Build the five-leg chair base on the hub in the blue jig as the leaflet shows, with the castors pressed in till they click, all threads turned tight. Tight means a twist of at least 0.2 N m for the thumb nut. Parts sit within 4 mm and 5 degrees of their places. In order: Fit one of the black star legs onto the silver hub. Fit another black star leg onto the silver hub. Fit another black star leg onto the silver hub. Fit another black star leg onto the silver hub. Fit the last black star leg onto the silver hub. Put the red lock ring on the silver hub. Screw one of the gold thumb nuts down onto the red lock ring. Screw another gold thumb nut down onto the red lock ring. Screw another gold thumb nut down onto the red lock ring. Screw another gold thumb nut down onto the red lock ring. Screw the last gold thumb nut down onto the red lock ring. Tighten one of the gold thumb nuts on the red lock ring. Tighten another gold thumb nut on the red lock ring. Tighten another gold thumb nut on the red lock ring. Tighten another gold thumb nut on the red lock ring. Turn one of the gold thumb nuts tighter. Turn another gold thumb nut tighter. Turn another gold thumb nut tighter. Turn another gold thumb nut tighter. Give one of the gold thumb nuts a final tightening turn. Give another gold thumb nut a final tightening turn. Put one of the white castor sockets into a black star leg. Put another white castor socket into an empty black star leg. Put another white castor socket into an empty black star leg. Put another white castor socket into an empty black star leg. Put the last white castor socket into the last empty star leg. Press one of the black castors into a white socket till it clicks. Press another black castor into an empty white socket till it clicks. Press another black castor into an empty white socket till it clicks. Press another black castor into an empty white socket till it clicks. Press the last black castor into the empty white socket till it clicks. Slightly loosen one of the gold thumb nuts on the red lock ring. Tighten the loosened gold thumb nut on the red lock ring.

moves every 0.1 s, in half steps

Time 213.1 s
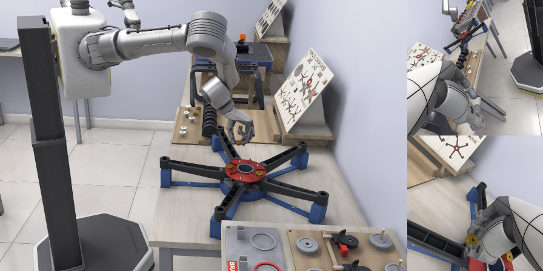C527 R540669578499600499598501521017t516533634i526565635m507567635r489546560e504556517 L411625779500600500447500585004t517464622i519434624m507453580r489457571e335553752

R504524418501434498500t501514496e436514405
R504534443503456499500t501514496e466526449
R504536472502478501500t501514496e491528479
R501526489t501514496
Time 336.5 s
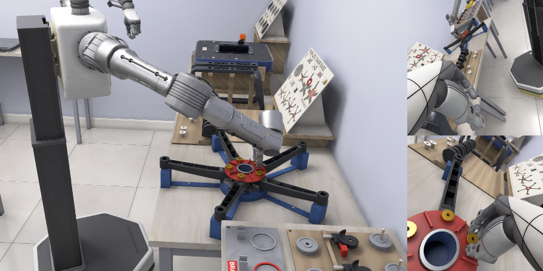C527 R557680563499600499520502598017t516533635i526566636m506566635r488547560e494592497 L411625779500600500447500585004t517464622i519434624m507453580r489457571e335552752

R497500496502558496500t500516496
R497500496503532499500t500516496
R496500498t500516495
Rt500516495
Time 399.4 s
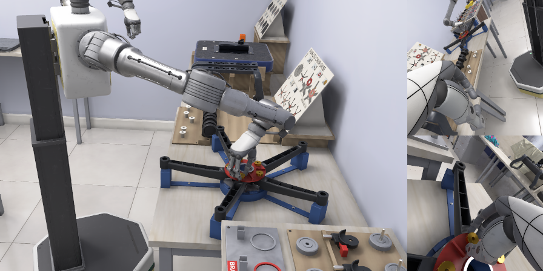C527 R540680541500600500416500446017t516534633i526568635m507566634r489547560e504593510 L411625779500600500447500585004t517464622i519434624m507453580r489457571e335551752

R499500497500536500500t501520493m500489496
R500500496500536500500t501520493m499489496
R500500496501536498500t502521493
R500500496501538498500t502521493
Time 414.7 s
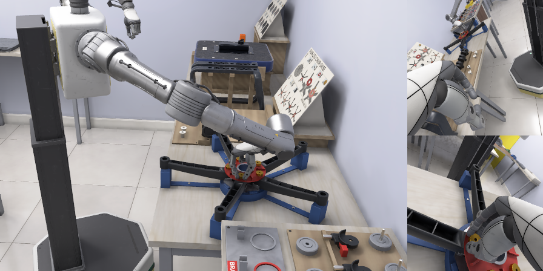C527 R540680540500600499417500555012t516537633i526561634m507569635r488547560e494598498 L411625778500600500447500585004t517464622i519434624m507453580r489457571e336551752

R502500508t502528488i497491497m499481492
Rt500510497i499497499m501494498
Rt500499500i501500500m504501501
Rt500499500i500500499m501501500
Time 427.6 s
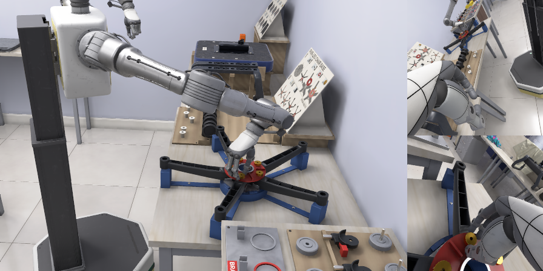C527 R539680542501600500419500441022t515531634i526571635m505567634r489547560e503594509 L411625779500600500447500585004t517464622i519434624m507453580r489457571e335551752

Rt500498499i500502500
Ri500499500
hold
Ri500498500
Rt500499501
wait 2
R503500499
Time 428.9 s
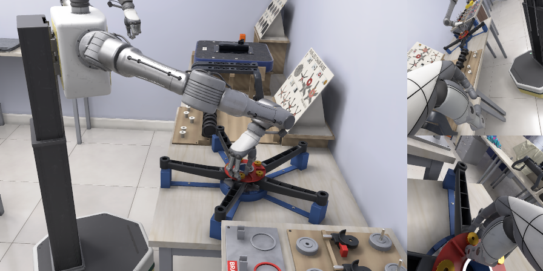C527 R540680541500600500419500441023t515531633i526570635m505569634r489547560e504594510 L411625779500600500447500585004t517464622i519434624m507453580r489457571e335551752

R499498497t500500501i500498500m502499501r500496511
Rt500504501i500494500m502496501
Rt501507501i500491500m501497501r500498509
Rt500502500i499500500m500501500
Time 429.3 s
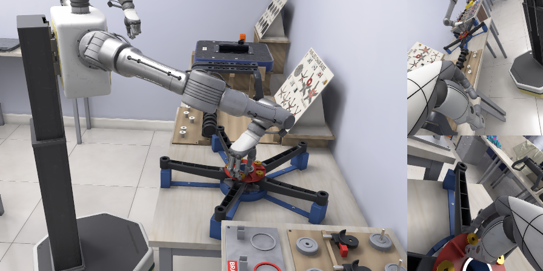C527 R540680541500600500419500441020t515532634i526568636m507568635r489543570e503594510 L411625779500600500447500585004t517464622i519434624m507453580r489457571e335551752

Rt500507498i499498499m500497498r500501499
R501502498t501516494i498494497m500492496r500500497
Rt501514495m500492497r500500497
R499500497500502500500t501514495i499492497r500500497
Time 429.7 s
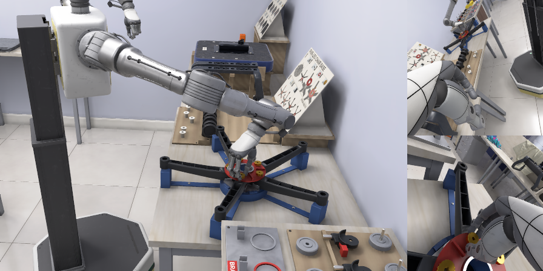C527 R541680541500600500419500441017t516535633i526568635m507568635r489544569e504594510 L411625779500600500447500585004t517464622i519434624m507453580r489457571e335551752

R499500497500514500500t501515495i498491497m500491496r500500497
R499500497500526500500t501518494i498490497m500490496r500500497
R499500497500534500500t501519494r500500497
R499500497500536500500t501519493m499490496r500501497
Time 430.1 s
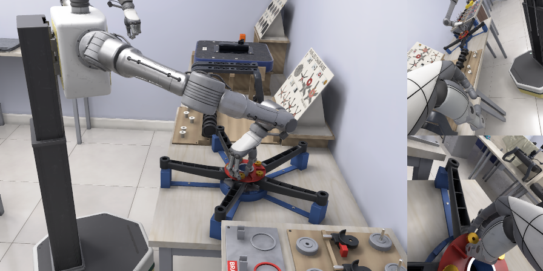C527 R540680541500600500411500455017t516534633i526568635m507567635r489544565e503595509 L411625779500600500447500585004t517464622i519434624m507453580r489457571e335551752

R499500497500536500500t501519494r500501497
R499500497500536500500t501520493r500501497
R498500495501536498500t501520493r500501498
R498500495501536498500t501520493r500501498
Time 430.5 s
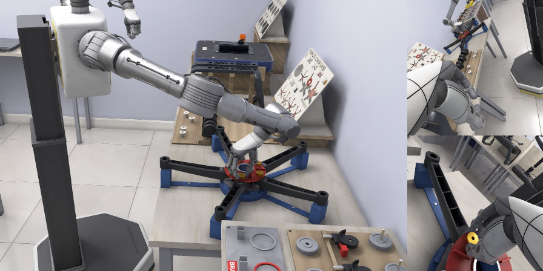C527 R541680542500600499403500476017t516534633i526567635m507567635r489545562e502597508 L411625779500600500447500585004t517464622i519434624m507453580r489457571e335551752

R498500495500536500500t501520493r500501499
R499500497502536501500t501520493r500501499
R498500499502536501500t501520493i499493497
R497500501500534500500t501519493m499488495
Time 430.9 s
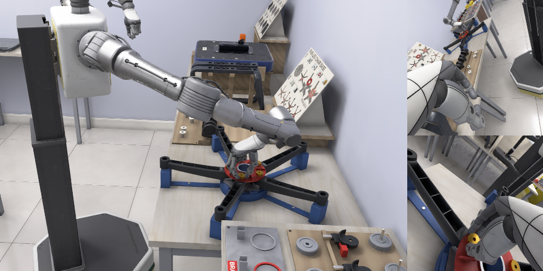C527 R540680541499600500400499506016t516534633i526565634m507568635r489546560e500598506 L411625779500600500447500585004t517464622i519434624m507453580r489457571e335551752

R497500501501522498500t500519493
Rt500519493
R498498499t500519493
Rt500519493
R497498501500502500500t501523491i497491497m500487494
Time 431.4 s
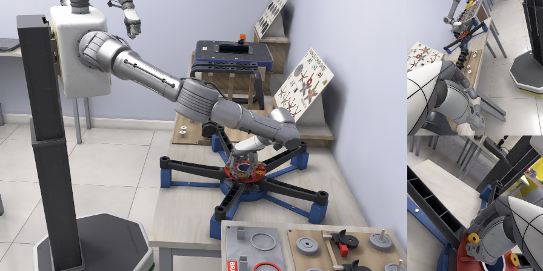C527 R541680541500600500401500515015t516535633i526565634m506568635r489546560e499598504 L411625779500600500447500585004t517464622i519434624m507453580r489457571e335551752

R497498501500514500500t502532486i497486495m500482492
R497498501500526500500t502533485m500482491
R497498501500530500500t503535484i497484494m500480491
R497498501500528500500t502535484
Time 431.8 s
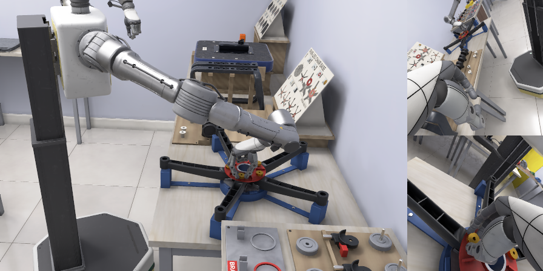C527 R541680541500600499404500529014t516535633i527564634m506567634r489546560e497599503 L411625779500600500447500585004t517464622i519434624m507453580r489457571e335551752

R497498501500520500500t502535484
Rt503535484i495486495
Rt503536484
Rt503536483
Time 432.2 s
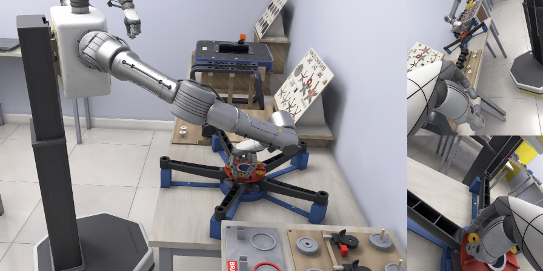C527 R540680541500600499407500537015t516535633i527564634m507567635r489546560e497599502 L411625779500600500447500585004t517464622i519434624m507453580r489457571e335551752

Rt503536483i496485494
R497500501501514498500t503536483
R497500501501526498500t503535484
R497500501500532500500t503536483
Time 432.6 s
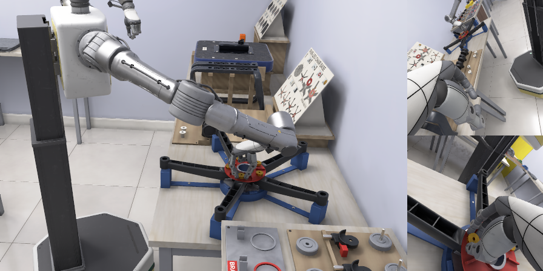C527 R540680541500600499410500544015t516535633i526565635m507567635r489546560e495599500 L411625779500600500447500585004t517464622i519434624m507453580r489457571e335551752

R499500502500530500500t502536483
R499500502500520500500t503536483
Rt502536483
Rt502536483
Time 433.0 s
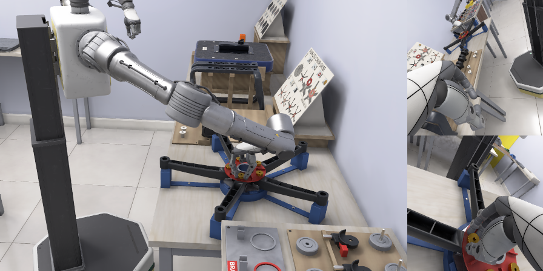C527 R540680541499600499417500556015t516535633i527565635m507567635r489546560e494599499 L411625779500600500447500585004t517464622i519434624m507453580r489457571e335551752

Rt502536483
R499500502501504498500t502536483
R499500502501516498500t502536483
R499500502500526500500t502536483
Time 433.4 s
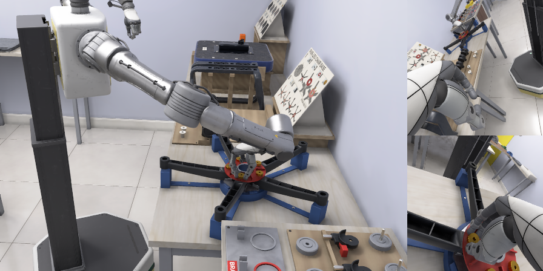C527 R540680541500600500421500561015t516535633i527565635m507567635r489546560e493599498 L411625779500600500447500585004t517464622i519434624m507453580r489457571e336551752

R499500502500532500500t502536483
R499500502501532498500t502536483
R499500502501522498500t502536483
Rt502536483i496486494
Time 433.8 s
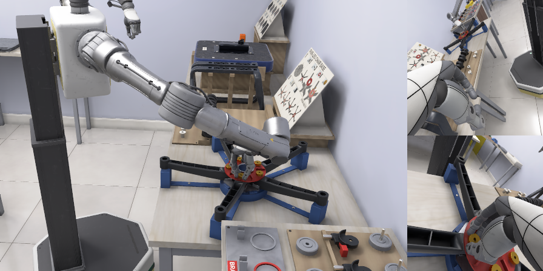C527 R540680540499600500432500574014t516535633i526563634m507568635r489546560e490598494 L411625778500600500447500585004t517464622i519434624m507453580r489457571e336551752

Rt502536483i497488495m499479490
Rt502535483
Rt501527489i498491497m499484493
Rt500510497i499497499m499494498
Rt500499500i499500500m499500500
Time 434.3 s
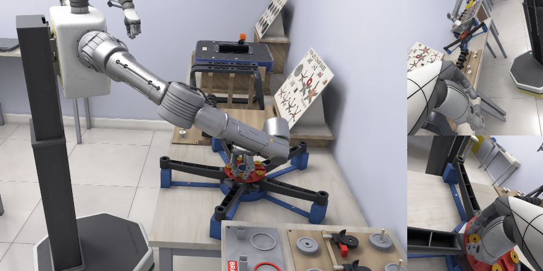C527 R540680540499600500433500574015t516535633i526563634m507569635r489546560e489598494 L411625779500600500447500585004t517464622i519434624m507453580r489457571e336551752

Ri499501500
Rm499501500
Rt500500499i499501500
Rt500498499i499502499m500503500
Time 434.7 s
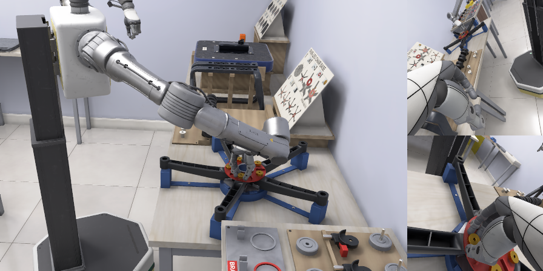C527 R540680540499600500433499574020t516532633i526566635m507569635r489546560e489598494 L411625779500600500447500585004t517464622i519434624m507453580r489457571e336551752

R503500504t500497499i500503499m500505500
Ri500502499m500506501
Rt500499500m500506501
Rm500507502
Ri499499500
Rm500507502
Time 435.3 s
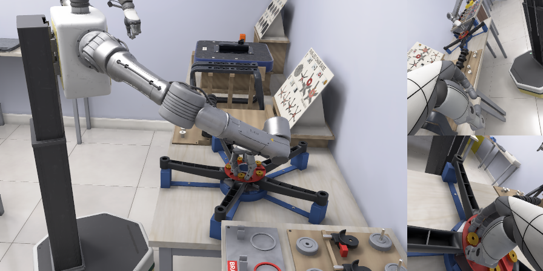C527 R541680541500600500433500574024t515530633i526570634m507571634r489546560e490598494 L411625779500600500447500585004t517464622i519434624m507453580r489457571e335551752

R497496501t500498501i499504501m500507502r500498508
R499482502500496500500i499505501m500508502
R502468505500490500500m500507502
R512468520498464499500t500500501i500501501m500501501r500499505
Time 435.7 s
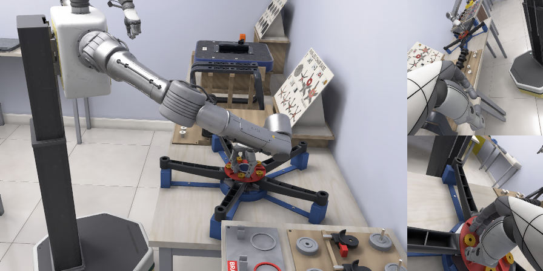C527 R541677541500600500431499572032t515528634i525574635m507578636r489544568e490596494 L411625779500600500447500585004t517464622i519434624m507453580r489457571e335551752

R525480537498434499500m500497500r500499504
R536492547500418500500i501499500m500496499
R538496551499412502500m500497499
R537498550497410501500
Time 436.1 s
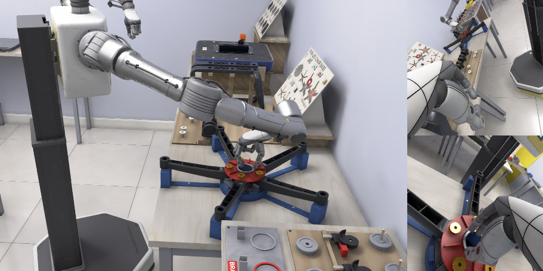C527 R548674550500600501403499525030t515528634i526573635m507575635r489543571e503599511 L412625779500600500447500585004t517464622i519434624m507453580r489457571e336551752

R535498549496410498500m500499500
R534496546496414498500
R531498542498422499500
R522512530498444499500
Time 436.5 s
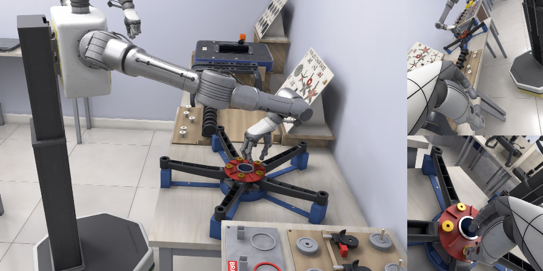C527 R554674559500600500405500470029t515528634i526573635m507574635r489543571e513598528 L411625779500600500447500585004t517464622i519434624m507453580r489457571e335551752

R513524518498464499500
R507528508498480499500
R502524501
R499514497
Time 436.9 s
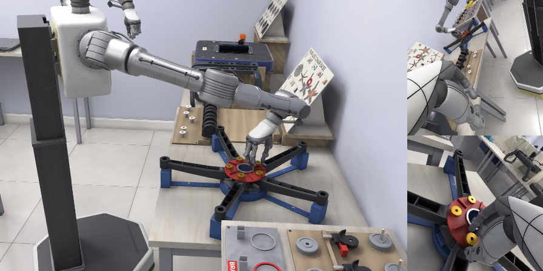C527 R557680563500600500415500448029t515528634i526573635m507574635r489543571e515600534 L411625779500600500447500585004t517464622i519434624m507453580r489457571e335551752

hold
R496502498
hold
Rt500502500i500499501m500499501
R497500496t501506500i500496500m500496500
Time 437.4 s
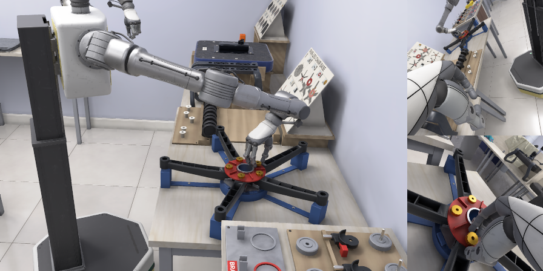C527 R557680563500600499415500448026t515529634i526572636m507571635r489543571e515600535 L411625779500600500447500585004t517464622i519434624m507453580r489457571e335551752

R497500494t501509500i500492500m500493500
Ri500494500m500495500
R497502496t500500499i500497500m500495500
Rt501507498i499497499m500499499r500500499
Rt502517494i499494497m500495497r500500497
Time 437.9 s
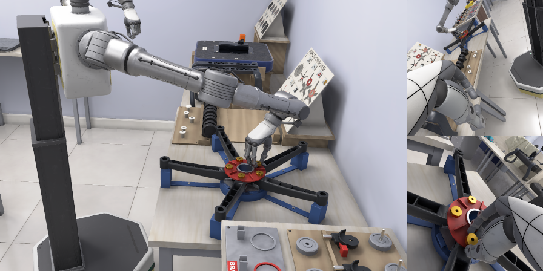C527 R557680563500600499415500448019t515531635i526567636m507566635r489543571e515600534 L411625779500600500447500585004t517464622i519434624m507453580r489457571e335551752

Rt503527491i498490496m499492495
R499502497500504500500t503527491i498489496m499491496r500500497
R499500497500516500500t503525491r500500497
R497500496501528498500t502525492r500500497
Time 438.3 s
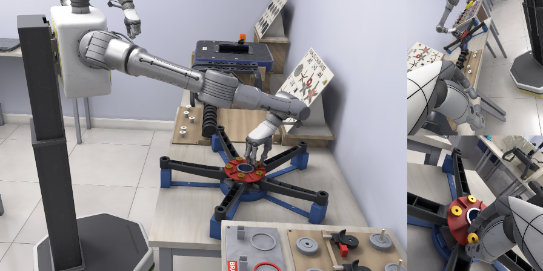C527 R557680563500600499412499452016t516534634i526567635m506565634r489543567e515601534 L411625779500600500447500585004t517464622i519434624m507453580r489457571e335551752

R497500496503536499500t502524491r500500497
R497500496502538501500t502524491r500501497
R497500496500538500500t502525491r500501497
R497500496500538500500t502525491r500501497
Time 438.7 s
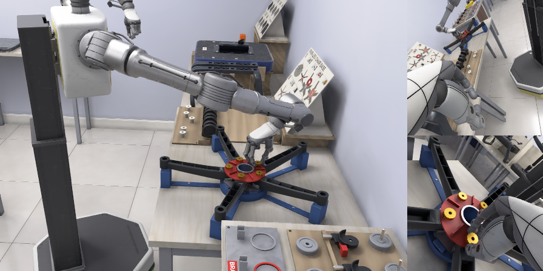C527 R557680563500600499403500476016t516534634i526567635m506565634r489544564e514603533 L411625779500600500447500585004t517464622i519434624m507453580r489457571e335551752

R497500494500538500500t502524491i498489496r500501497
R498500492500538500500t502524491
R498500492500538500500t502525491r500501499
R496500491500538500500t502524491i497488496m501495498r500502499
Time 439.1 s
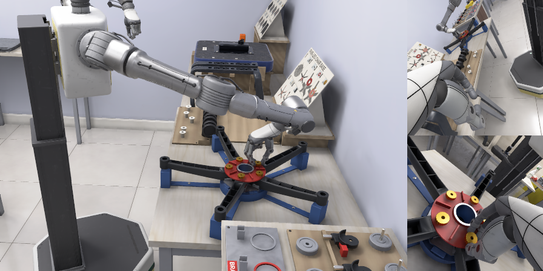C527 R557680564500600499400500502015t516534634i527567635m506563633r489545561e513605531 L411625779500600500447500585004t517464622i519434624m507453580r489457571e335551752

R496500491500540500500t502524491
R496500491500540500500t502524491
R496500491501538498500t502525491
R495500493501538498500t502525491
